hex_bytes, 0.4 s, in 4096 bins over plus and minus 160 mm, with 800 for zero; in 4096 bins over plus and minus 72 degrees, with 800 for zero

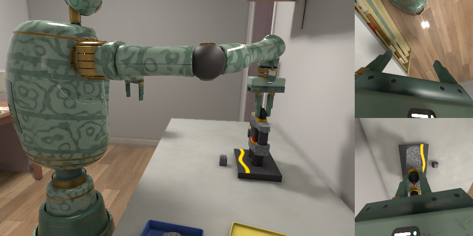R 297 201 830, 0 100 -1, -100 0 -6, 26. L -218 238 1285, 0 100 0, -67 0 74, 110. Base. Camera 422, 1 26 96, 100 -2 0

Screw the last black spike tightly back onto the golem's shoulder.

7F77FD7F57FE7FFD12CCB800800800800800800000800800800
